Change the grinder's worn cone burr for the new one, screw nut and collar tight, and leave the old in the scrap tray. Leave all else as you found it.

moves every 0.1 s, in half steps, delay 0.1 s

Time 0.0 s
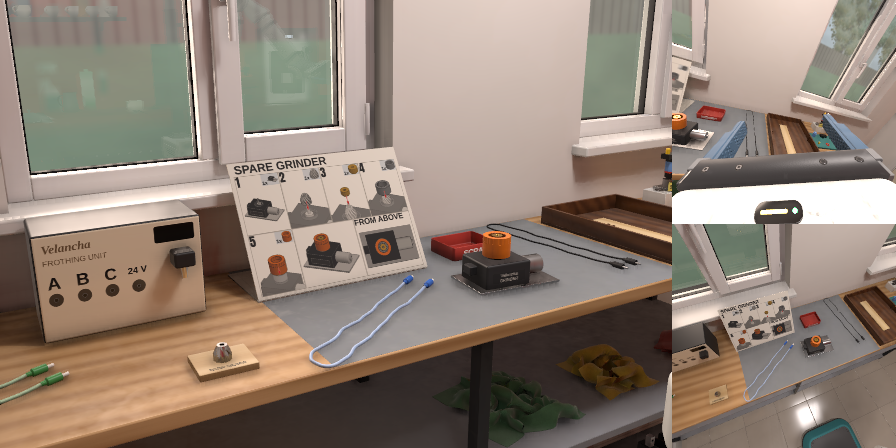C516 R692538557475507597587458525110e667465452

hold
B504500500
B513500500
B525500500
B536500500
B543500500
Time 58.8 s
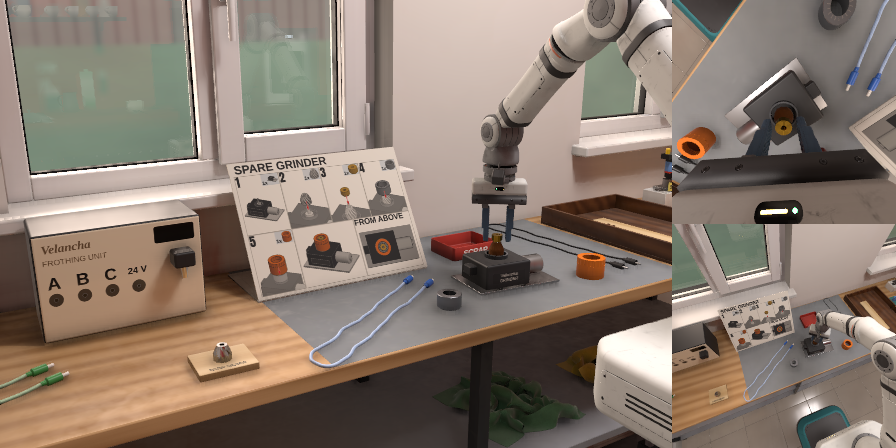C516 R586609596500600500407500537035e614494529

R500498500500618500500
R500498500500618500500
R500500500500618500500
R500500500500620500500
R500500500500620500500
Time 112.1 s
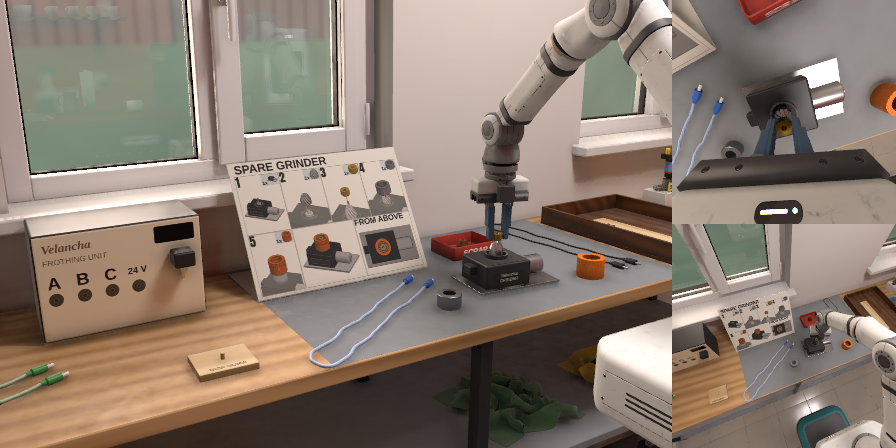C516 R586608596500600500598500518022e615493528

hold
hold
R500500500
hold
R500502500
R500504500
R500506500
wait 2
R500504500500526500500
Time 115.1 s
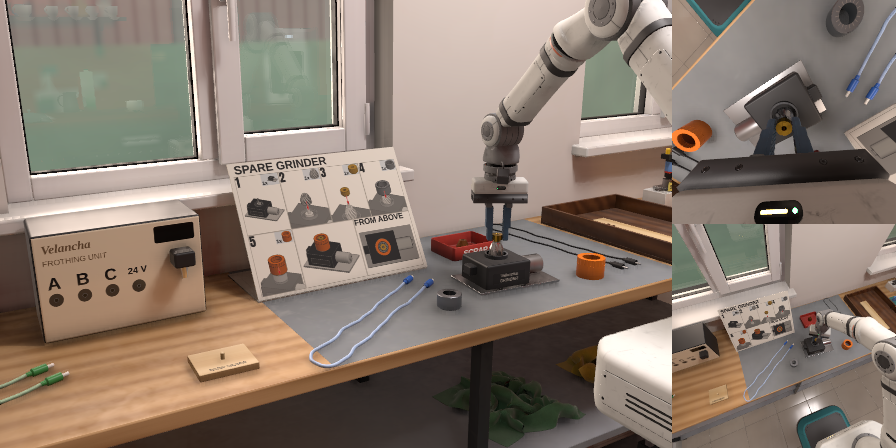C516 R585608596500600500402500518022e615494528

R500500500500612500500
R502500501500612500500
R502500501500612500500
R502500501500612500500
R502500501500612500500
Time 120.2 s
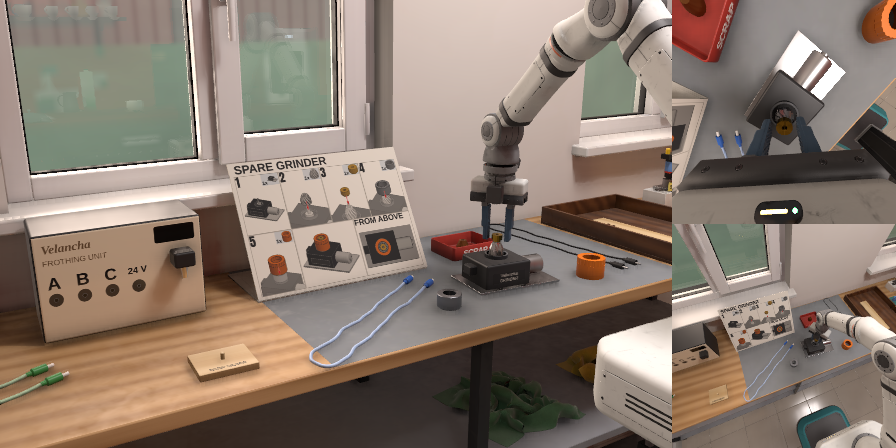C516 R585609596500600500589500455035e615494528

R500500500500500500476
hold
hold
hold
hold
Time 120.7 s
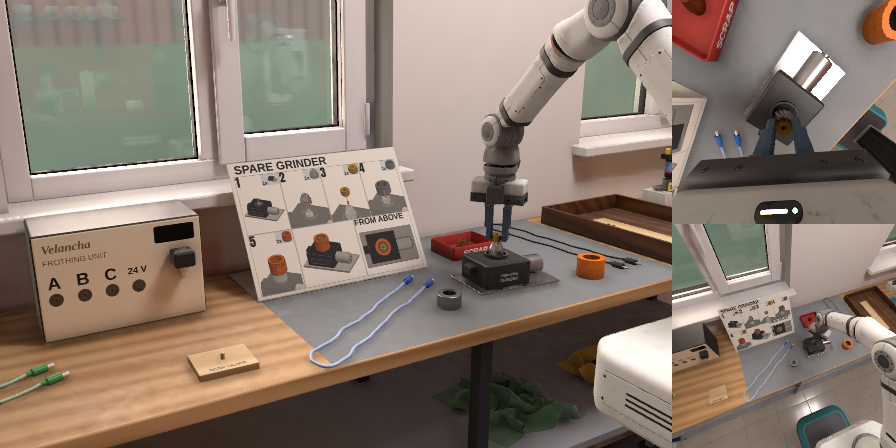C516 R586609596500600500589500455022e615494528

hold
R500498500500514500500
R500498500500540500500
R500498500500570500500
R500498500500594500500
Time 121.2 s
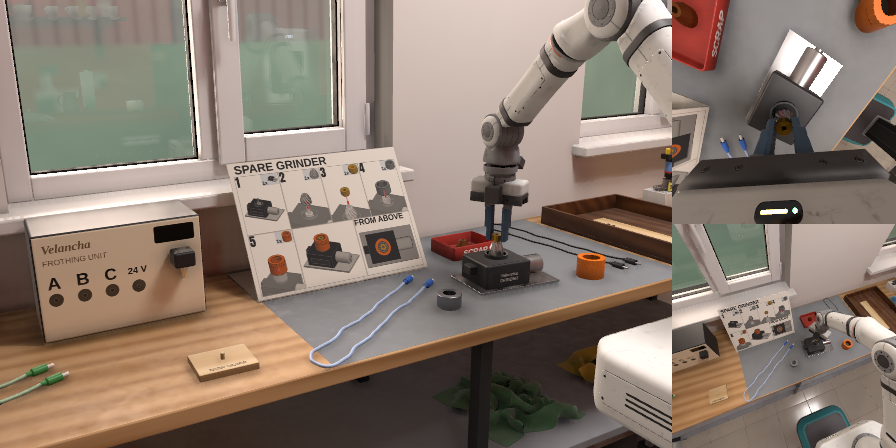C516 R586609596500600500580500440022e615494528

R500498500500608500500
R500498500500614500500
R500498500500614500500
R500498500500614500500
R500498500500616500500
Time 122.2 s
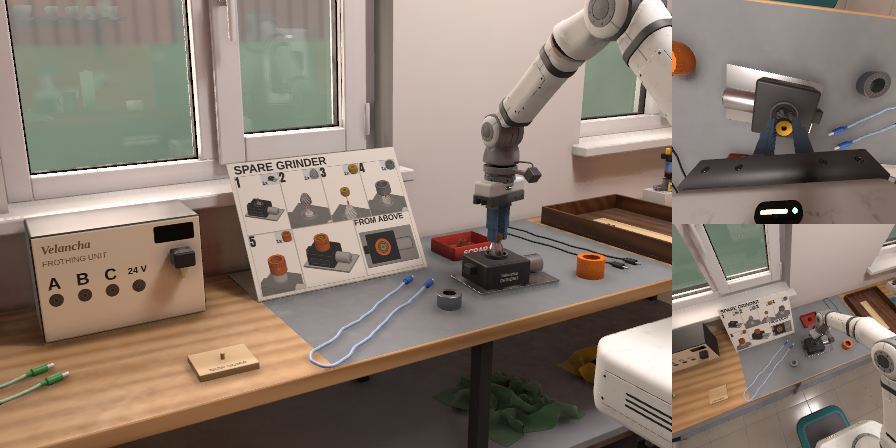C516 R586609596500600500416500446022e615494528

R500500500500614500500
R500500500500614500500
R500500500500614500500
R500500500500616500500
R500500500500616500500
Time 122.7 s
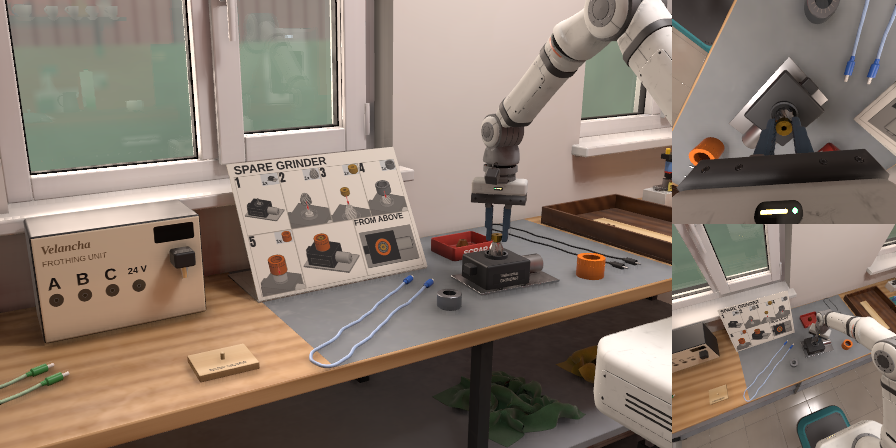C516 R585609596500600500409500541022e615494528

R500500500500614500500
R500500500500614500500
R500500500500614500500
R500500500500616500500
R500500500500616500500
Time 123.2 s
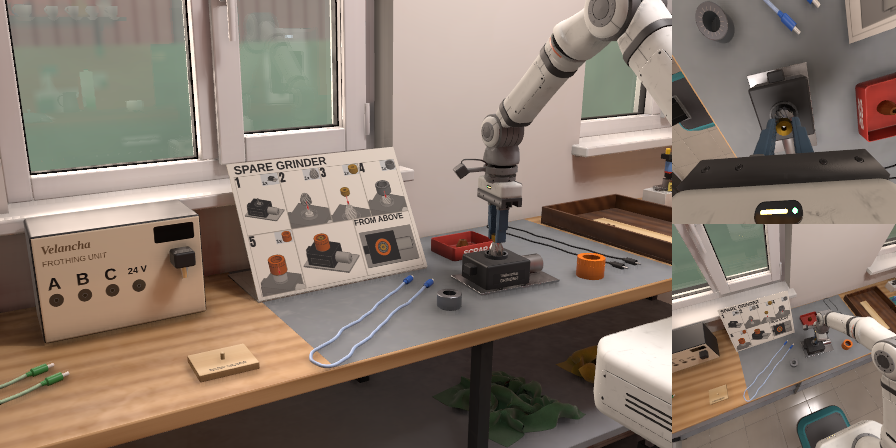C516 R585609596500600500494500600022e615494528

R500500500500616500500
R500500500500614500500
R500500500500602500500
R500500500500582500500
R500500500500554500500
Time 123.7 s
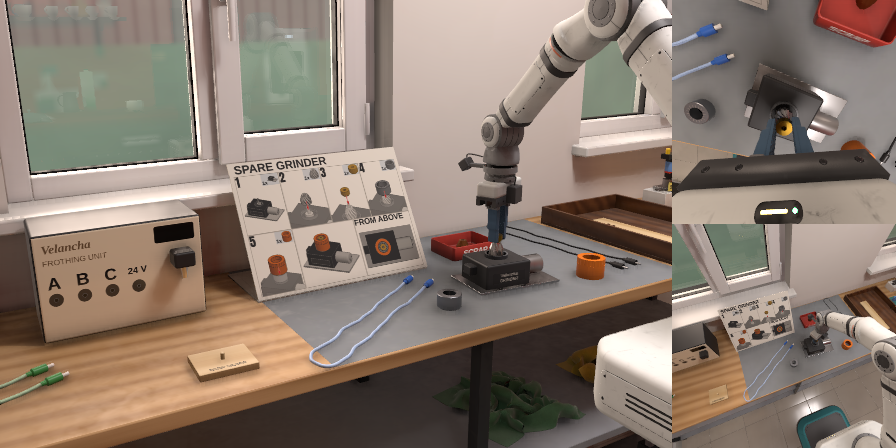C516 R585609596500600501575500567022e615494528

hold
hold
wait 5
R500502500500500500515
R500502500500500500513
hold
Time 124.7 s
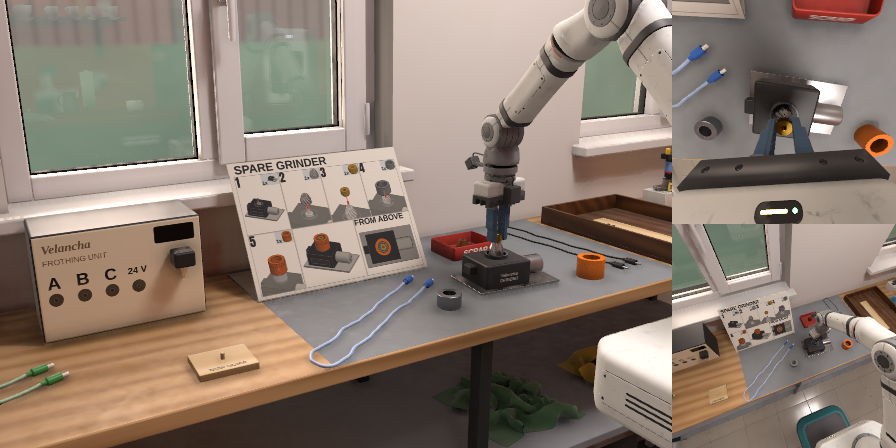C516 R585609596500600501581500558022e615494528

hold
R500498500500486500500
R500498500500462500500
R500500500500432500500
R501500498500406500500
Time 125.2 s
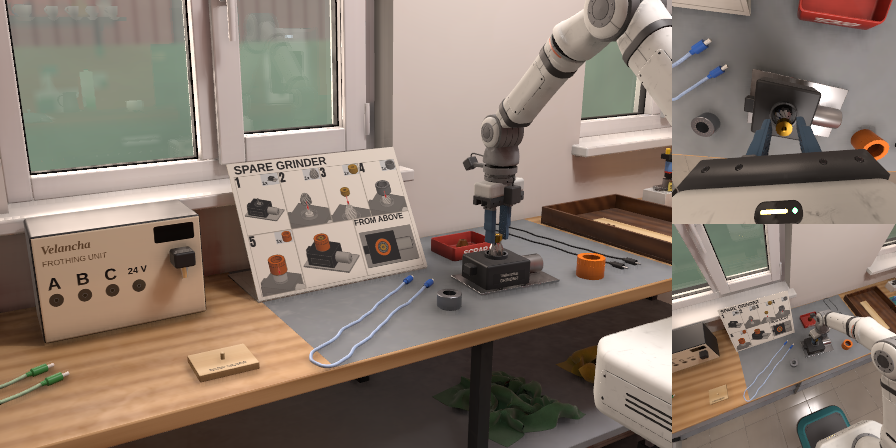C516 R585609596500600500574500567035e614494528

R500500500500390500500
R500498500500386500500
R500500500500386500500
R500500500500386500500
R500500500500386500500
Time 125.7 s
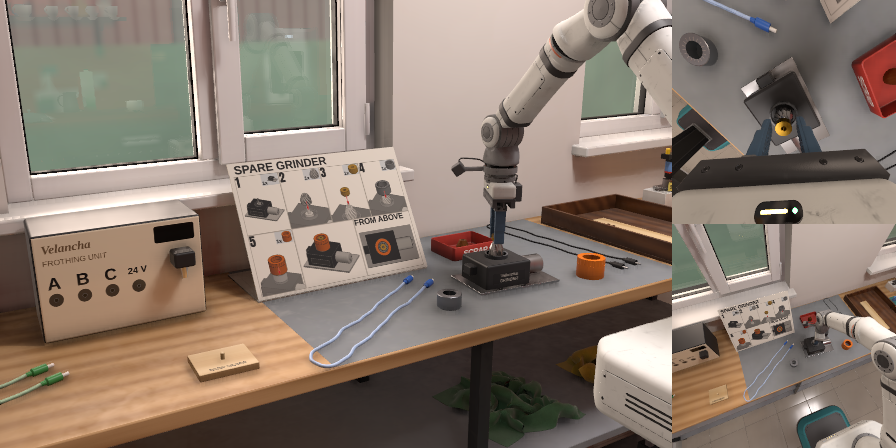C516 R585609596500600501484500599035e614494528

R500498500500384500500
R501498498500384500500
R501500498500386500500
R500500500500386500500
R500500500500386500500
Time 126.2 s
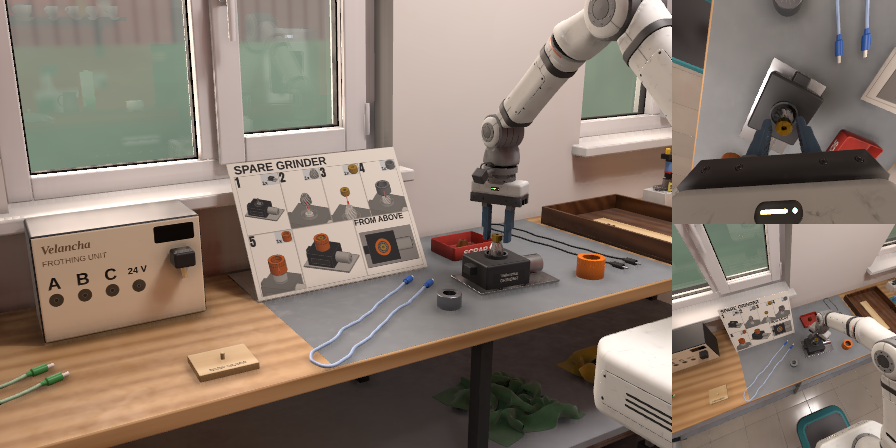C516 R586609596500600500409500541035e615494528

R500500500500384500500
R500500500500386500500
R500500500500386500500
R500498500500386500500
R501498498500384500500
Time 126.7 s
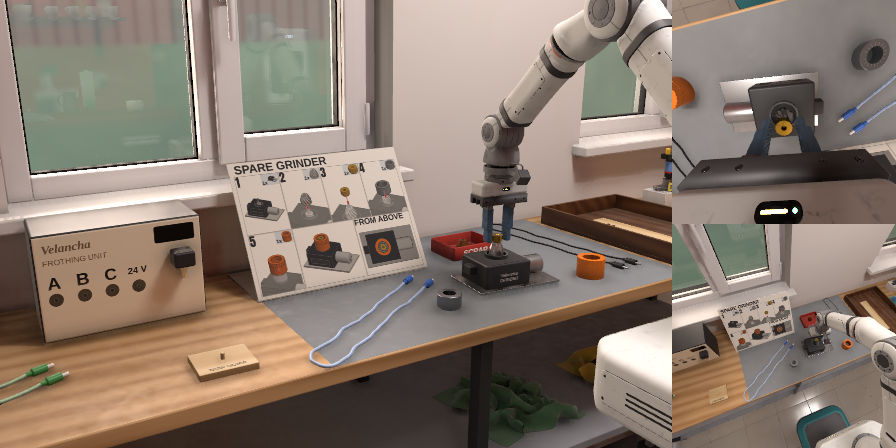C516 R585609596500600500416500446035e615494528

R500500500500384500500
R500500500500386500500
R500500500500386500500
R500498500500386500500
R500500500502384501500
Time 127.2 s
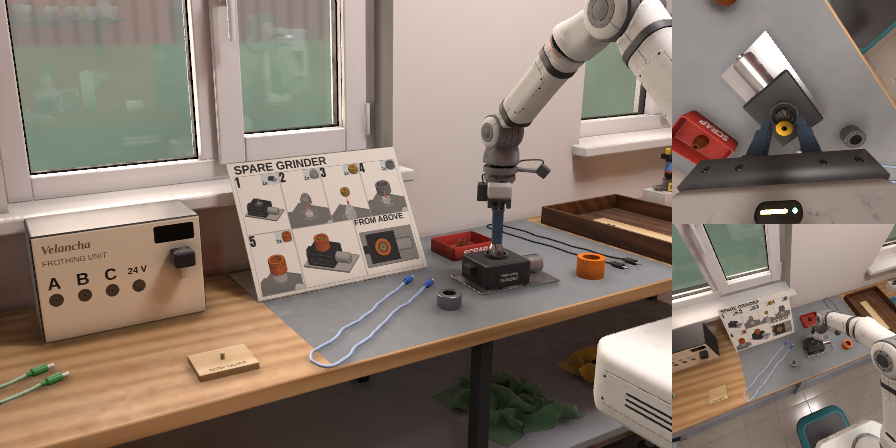C516 R586609596500600500500500400035e614494529

R500500500502384501500
R501500498500386500500
R500498500500398500500
R498500499500418500500
R500500500502446501500
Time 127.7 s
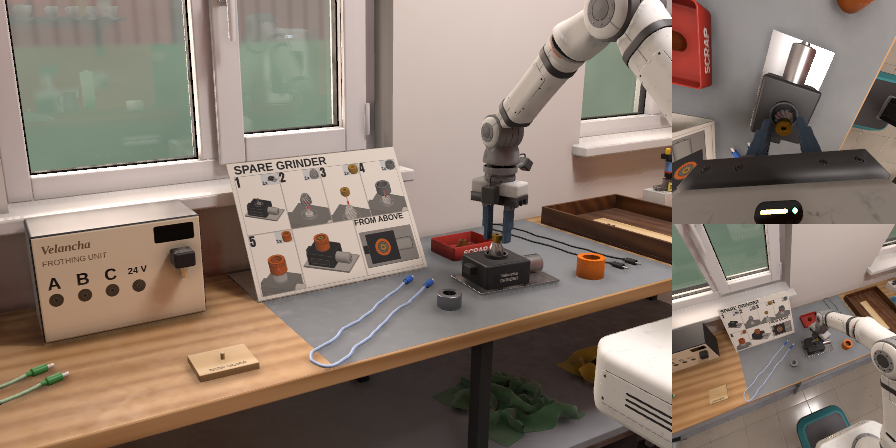C516 R585609596500600500581500441035e614494529

hold
R500498500500494500500
hold
R500500500500500500476
hold
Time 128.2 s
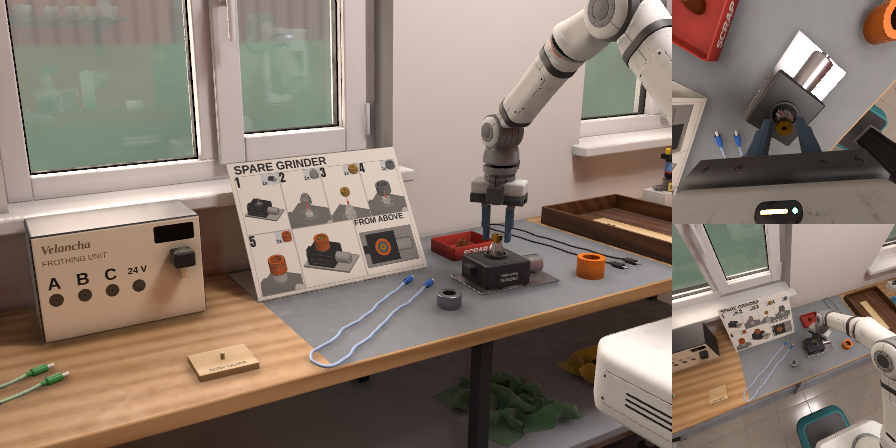C516 R585609596500600500590500455035e614494528

hold
hold
hold
hold
R498500499500514500500
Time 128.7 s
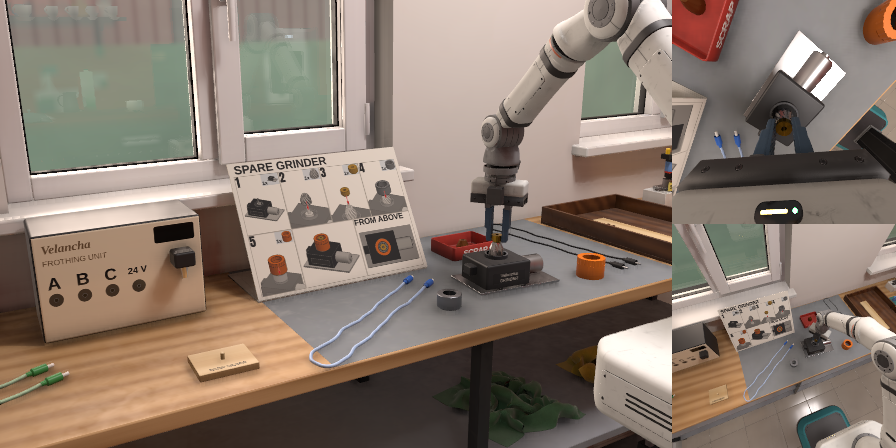C516 R586609596500600500590500455022e615494528

R498500499500540500500
R498500499500570500500
R498500499500594500500
R498500499500610500500
R498500499500616500500
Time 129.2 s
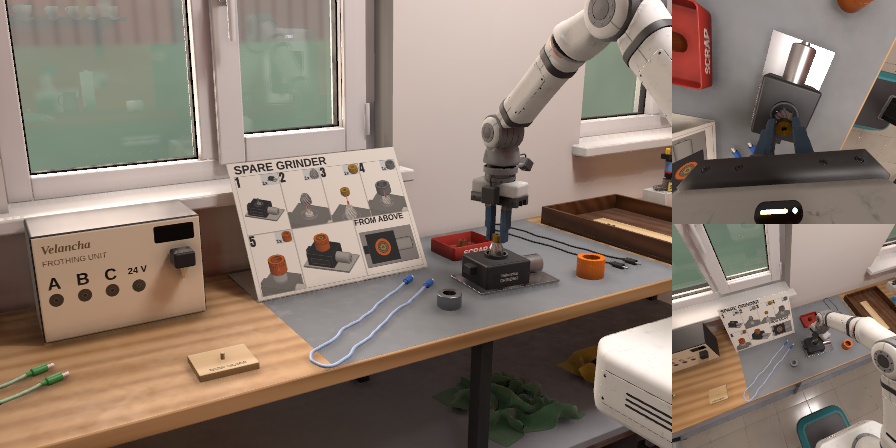C516 R586609596500600500556500417022e615494528

R498500499500616500500
R498500499500616500500
R500500500500616500500
R500500500498616499500
R500500500498614499500
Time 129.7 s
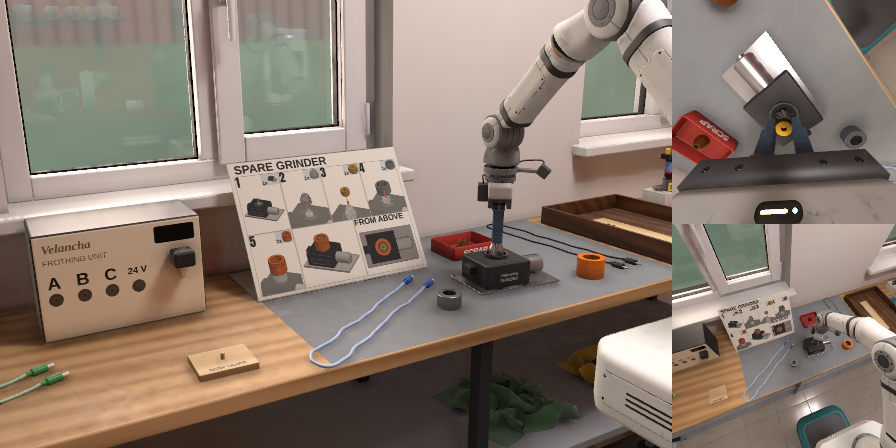C516 R586609596500600500461500408022e615494528

R499500502500614500500
R499500502500616500500
R499500502500616500500
R499500502500614500500
R499500502500614500500
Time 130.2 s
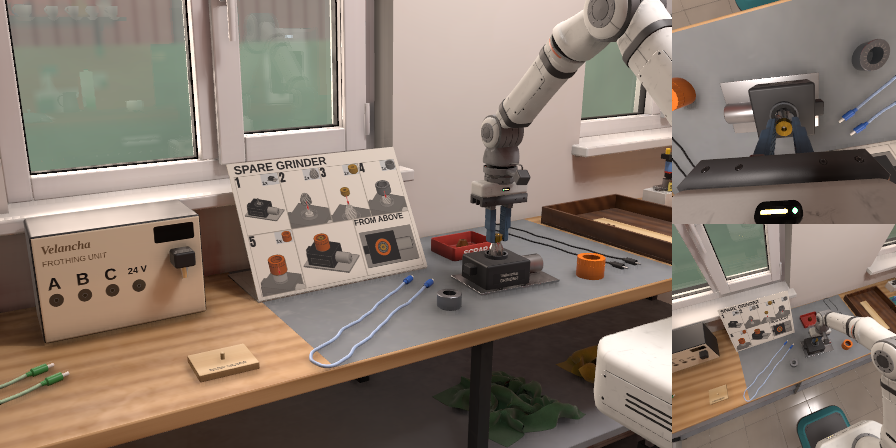C516 R586609596500600500404500473022e614494529

R499500502500616500500
R500500500500616500500
R500500500500614500500
R500500500500614500500
R500500500500614500500
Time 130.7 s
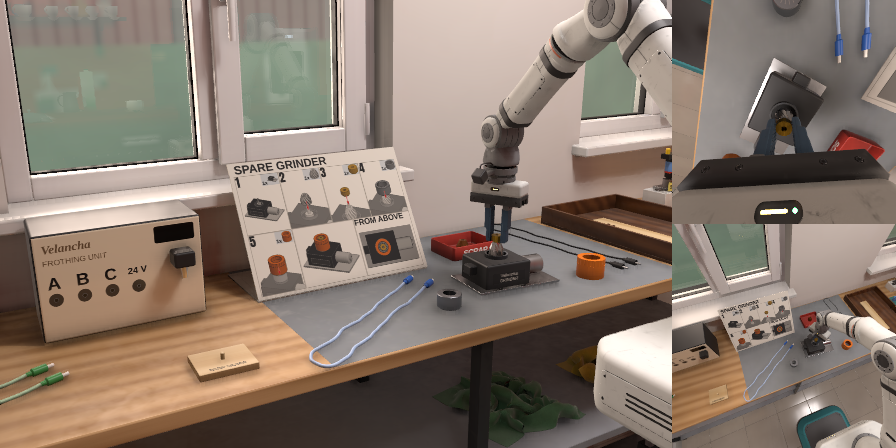C516 R585609596500600500425500566022e614494528

R500500500500616500500
R500500500500616500500
R500500500500614500500
R500500500498614499500
R500500500498614499500
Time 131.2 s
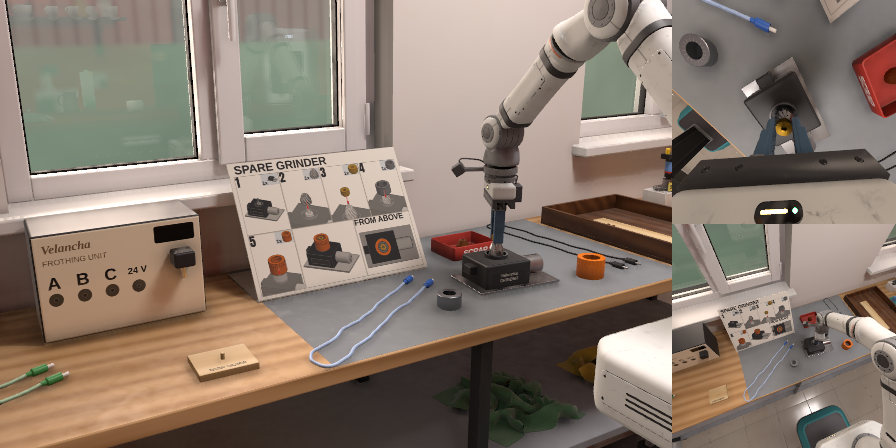C516 R585609596500600500524500597022e614494528

R500500500500604500500
R500500500500582500500
R500500500500554500500
hold
hold
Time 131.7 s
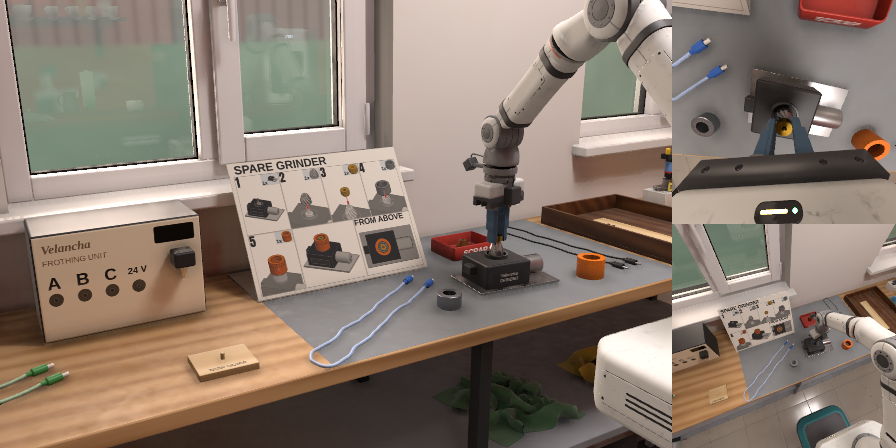C516 R585609596500600500581500559022e614494529

R500500500500500500500
hold
R500500500500500500515
R500500500500500500513
hold
hold
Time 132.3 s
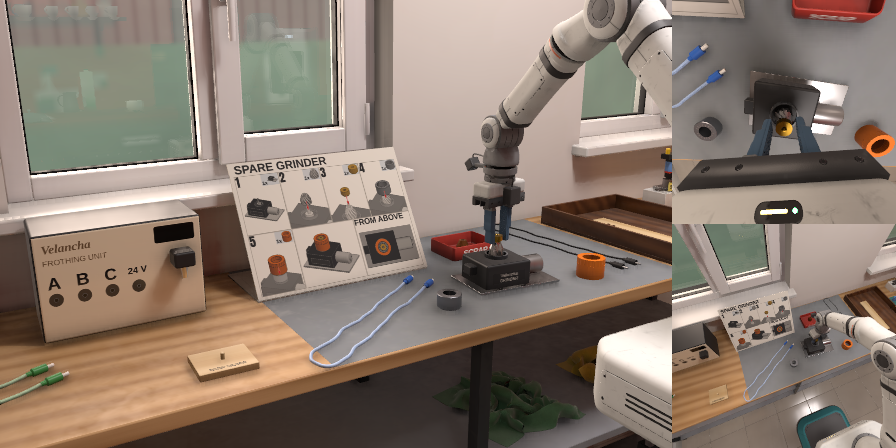C516 R585610596500600500581500558035e614494529

R500500500500496500500
R500500500500474500500
R500500500500448500500
R501498498500418500500
R501498498500400500500
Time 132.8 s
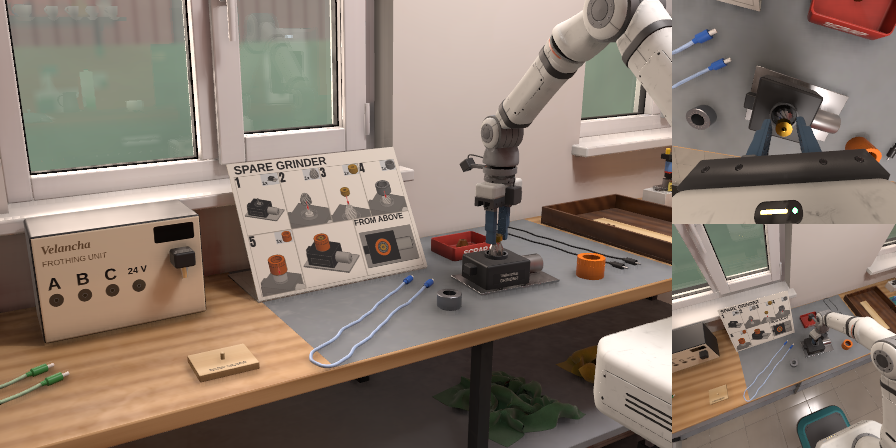C516 R585610596500600500566500575035e614494529

R500498500500390500500
R500500500500388500500
R500500500500388500500
R500500500500388500500
R500500500500388500500
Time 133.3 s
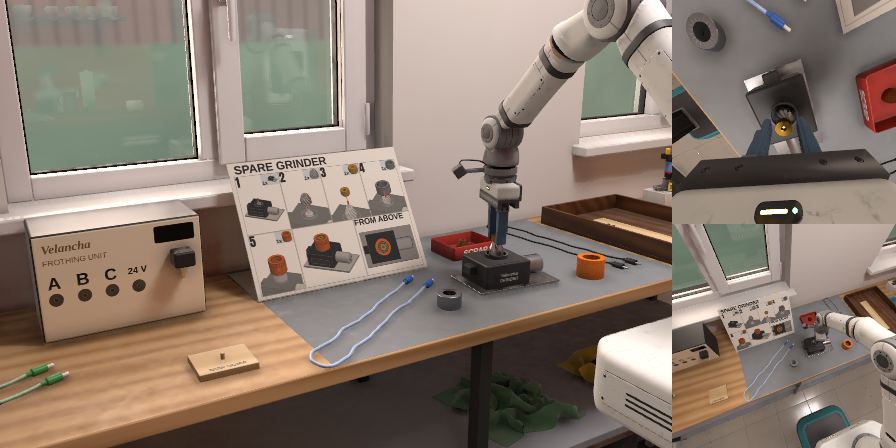C516 R585609596500600500468500595035e614494528

R500500500499388502500
R501500498499388502500
R500498500500388500500
R500498500500388500500
R498500499500388500500
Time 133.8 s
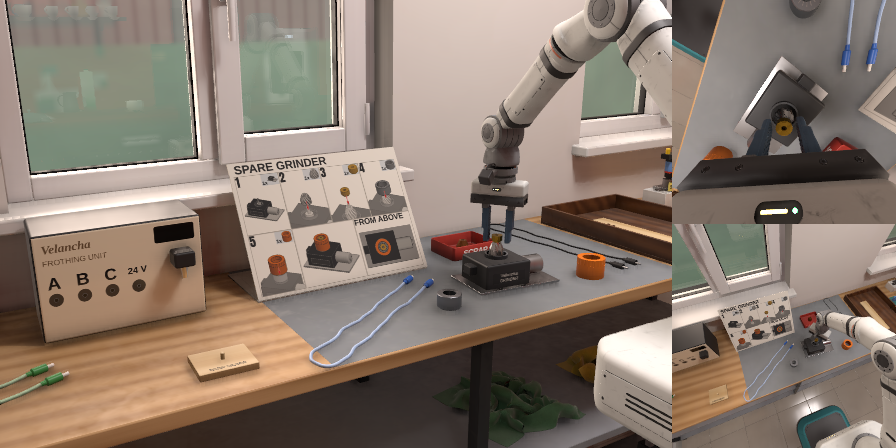C516 R585609596500600500404500527035e614494529

R500500500500388500500
R500500500500388500500
R500500500500388500500
R501500498500388500500
R501500498500388500500
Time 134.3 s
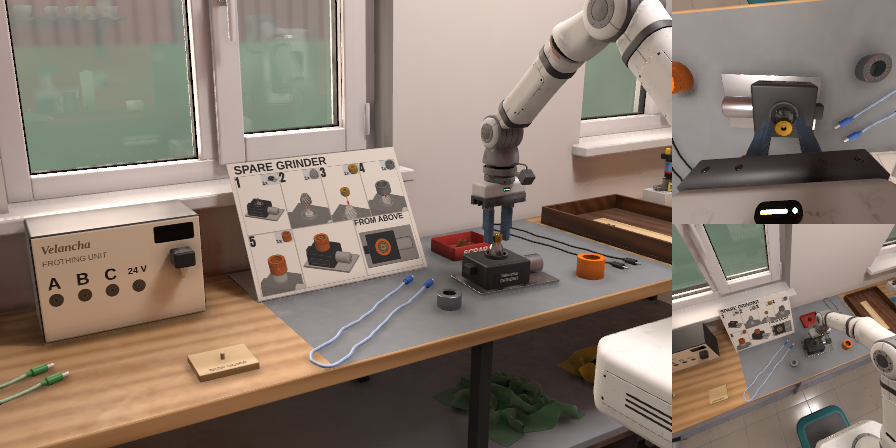C516 R585610596500600500423500436035e614494529

R500498500500388500500
R500500500500388500500
R500500500500388500500
R500500500500388500500
R500498500500388500500
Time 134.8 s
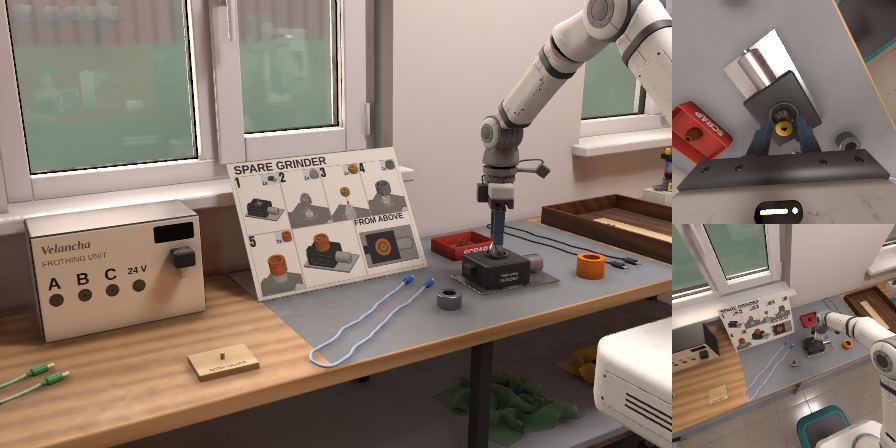C516 R585610596500600500510500400035e614494529

R500498500500388500500
R500500500500388503500
R500500500499386502500
R501500498500388500500
R500498500500388500500
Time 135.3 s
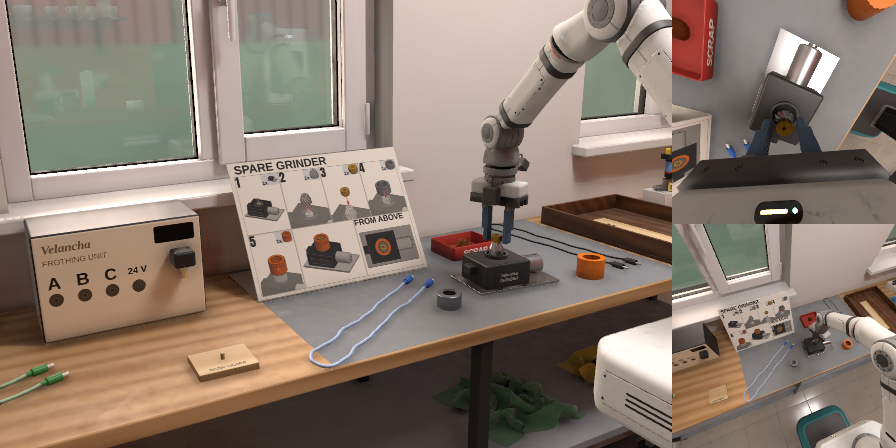C516 R585610596500600500588500452035e614494529

R500498500502392501500
R500500500502408501500
R500500500500432500500
R500500500500464500500
R500500500500486500500
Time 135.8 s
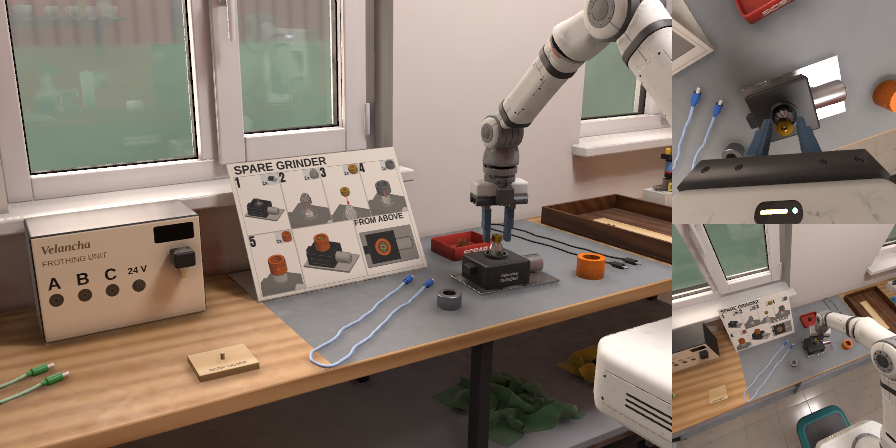C516 R585609596500600500598500517035e614494529

hold
R501498498500500500476
hold
R500500500
hold
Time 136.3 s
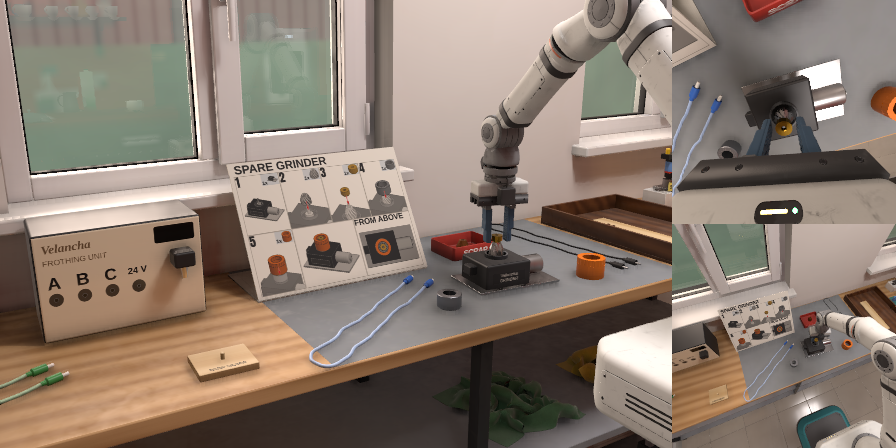C516 R586609596500600500598500520025e614494528

hold
hold
R500500500500504500500
R500500500500526500500
R500500500500550500500
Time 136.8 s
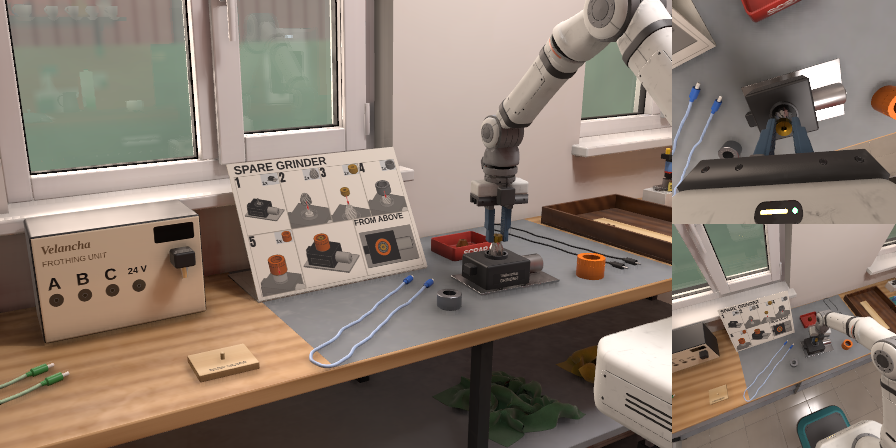C516 R585609596500600500599500514022e614494529

R500500500500578500500
R500500500500596500500
R500500500500604500500
R500500500500606500500
R500500500500608500500
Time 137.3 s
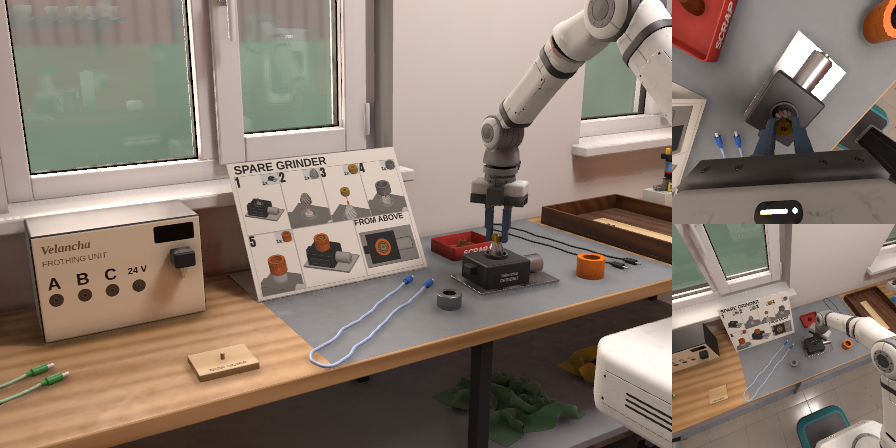C516 R586609596500600500579500439022e614494528

R500500500500608500500
R500500500500606500500
R500500500500606500500
R500500500500608500500
R500500500500608500500
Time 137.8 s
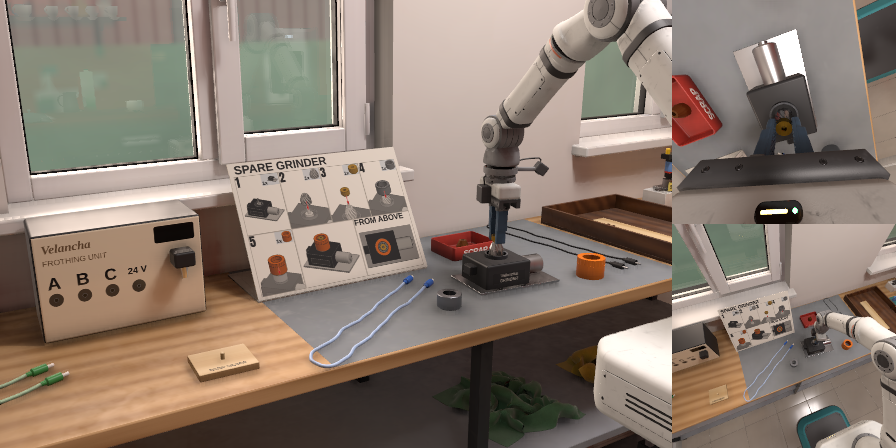C516 R586610596500600500499500400022e614494528

R500500500500606500500
R500500500500604500500
R500500500500596500500
R500500500500588500500
R500500500500582500500
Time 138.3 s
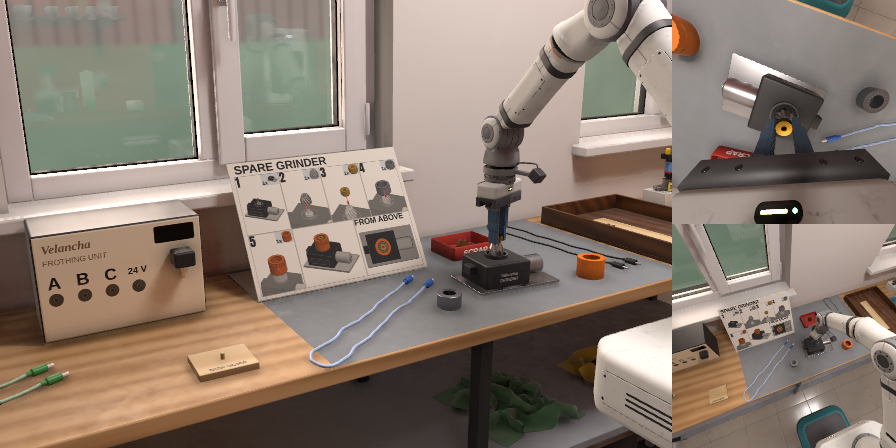C516 R586610596500600500424500435022e614494528

R500500500500580500500
R500500500500576500500
R500500500500570500500
R500500500500562500500
R500500500499554502500
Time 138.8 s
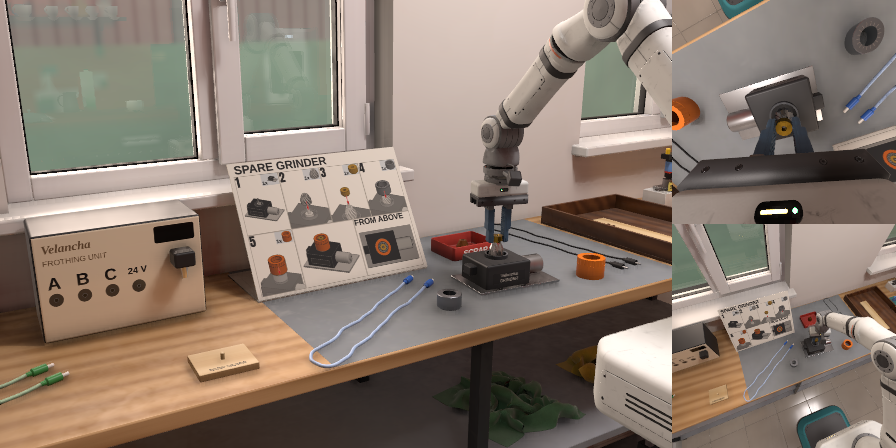C516 R585610596500600500400500492022e614494528

R500500500499542502500
R500500500500532500500
R500500500500518500500
hold
R500500500500504500500
